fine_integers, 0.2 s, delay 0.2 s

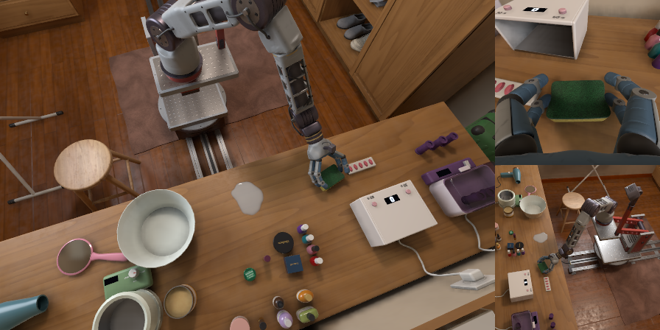R 952 390 41, 82 21 -53, 24 -97 0, 85, tips 18 -52 147, 18 49 147, -18 51 147, -18 -51 147. Base. Camera 1135 -15 892, -36 14 -92, 33 94 1
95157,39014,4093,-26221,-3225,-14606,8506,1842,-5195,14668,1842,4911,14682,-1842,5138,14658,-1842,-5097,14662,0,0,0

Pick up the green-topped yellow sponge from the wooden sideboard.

95281,39028,3829,-26216,-3231,-14599,7299,1842,-4748,14668,1842,4308,14682,-1842,4492,14649,-1842,-4468,14652,15,3,0
